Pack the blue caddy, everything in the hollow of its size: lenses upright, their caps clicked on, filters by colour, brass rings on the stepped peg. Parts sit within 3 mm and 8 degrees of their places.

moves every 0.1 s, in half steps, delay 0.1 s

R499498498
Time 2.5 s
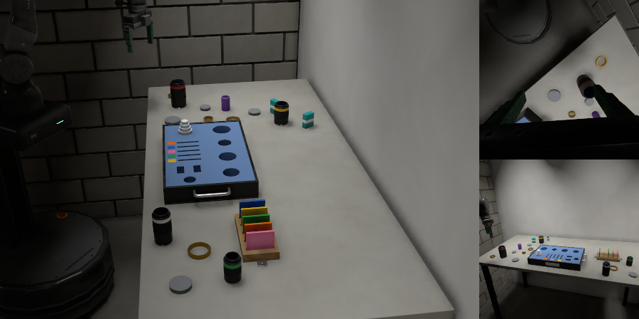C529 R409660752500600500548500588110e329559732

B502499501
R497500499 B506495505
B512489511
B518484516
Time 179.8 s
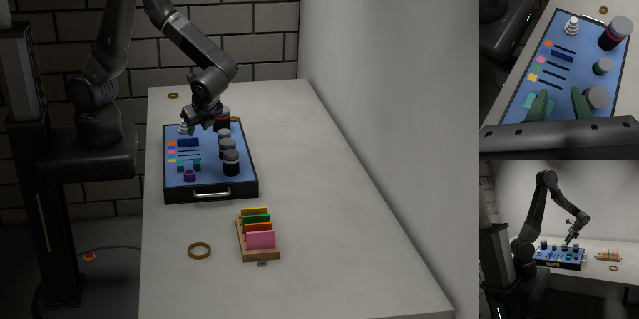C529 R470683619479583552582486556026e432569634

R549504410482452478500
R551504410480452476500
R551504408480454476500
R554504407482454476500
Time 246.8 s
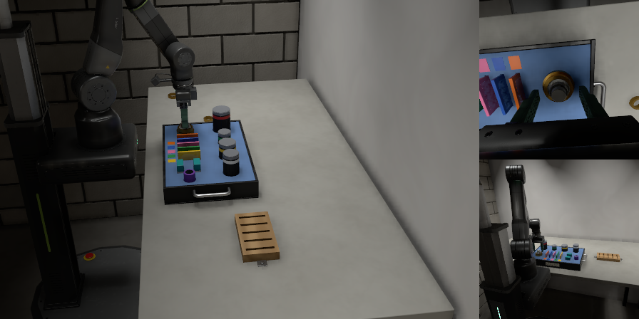C529 R453698678500600500488500599064e409558672

R483442572
R481470596
R480490608
R478502610
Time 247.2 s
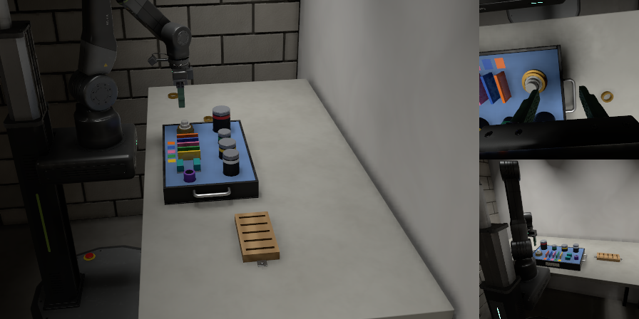C529 R450690697500600499488501599064e400557673

R477510612
R477514612
R478516610
R478516610
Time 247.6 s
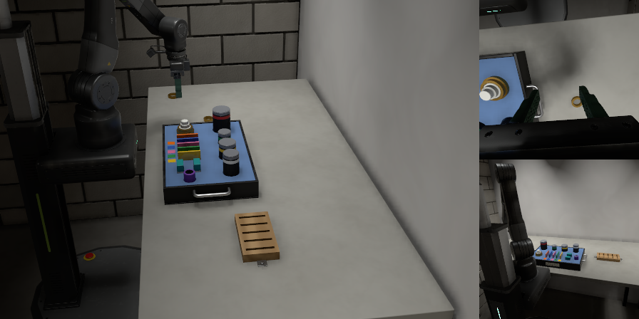C529 R445692718500600499488501599064e402559681

R478516610
R478516610
R478516610
R478516608
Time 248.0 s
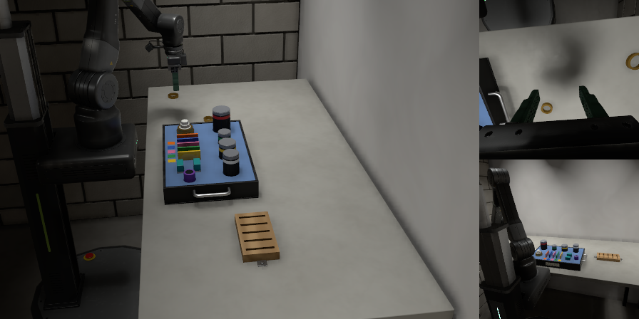C529 R440695745500600499488501599064e403565700

R478518608
R478520608
R479524606
R479530602
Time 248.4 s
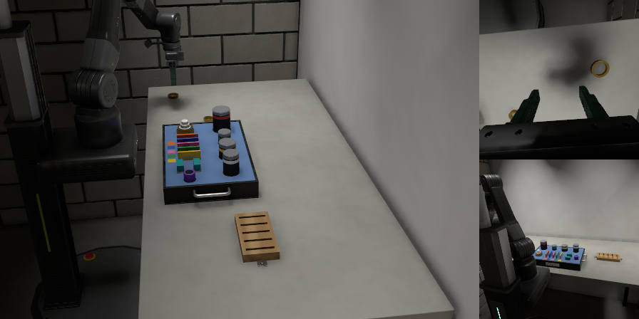C529 R436699765500600499488501599064e402570711

R480542598
R483552586
R488554559
R494546527
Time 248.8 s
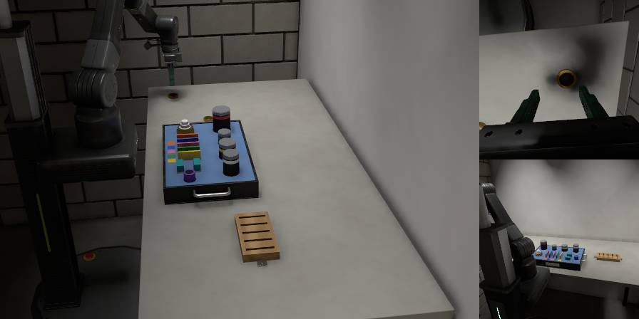C529 R432709786500600499488501599064e402581728

R498526508
R500508500
hold
hold
hold
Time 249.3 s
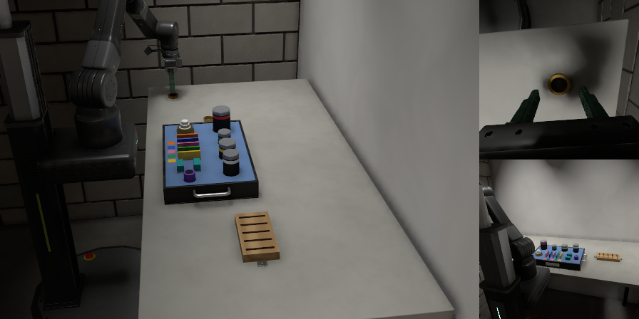C529 R431714788500600500488500599064e402586733

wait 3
R501512496
R501528496
R500536498
R500534500
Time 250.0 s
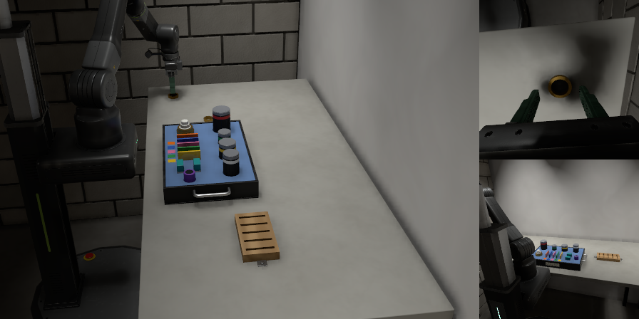C529 R432719788500600500488500599064e403589736

R500530498
R498524498
R498514498
hold
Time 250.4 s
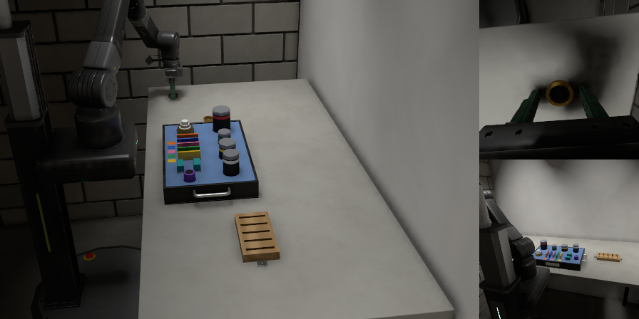C529 R431724788500600500488500599064e404592738

hold
R500498498500500500471
hold
hold
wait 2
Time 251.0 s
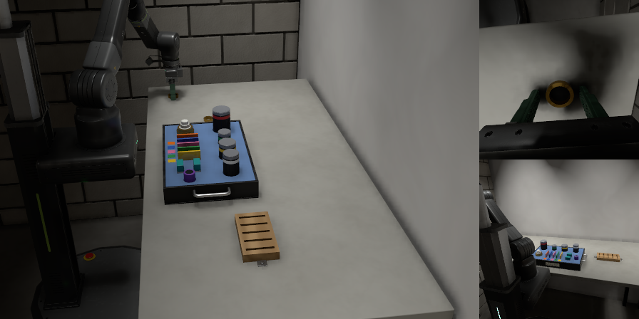C529 R431724788500600499488500599047e404592738

hold
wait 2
R501476496500500500490
R502454488
R506438460
